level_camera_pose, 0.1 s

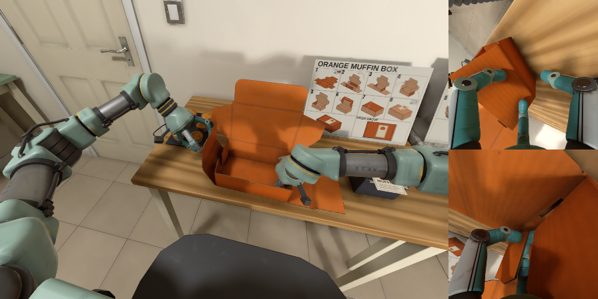R 215 509 399, 13 84 52, -97 -1 25, 1, tips 0 -11 132, 7 5 132, -5 4 131. L -73 422 459, 60 78 -18, -75 63 21, 66, tips 0 41 143, 36 -20 143, -36 -21 143. Base. Head 14 44. Camera 522, 0 70 72, 100 0 0
R554627350513584552403499525001t500500500i500500500m500500500 L482606365560578482425563521066t500500500i500500500m500500500 B500500500 E500500

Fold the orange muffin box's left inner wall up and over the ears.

R554630350514583554403500525000t500505498i494495495m506495495 L489604363564575481428566520066
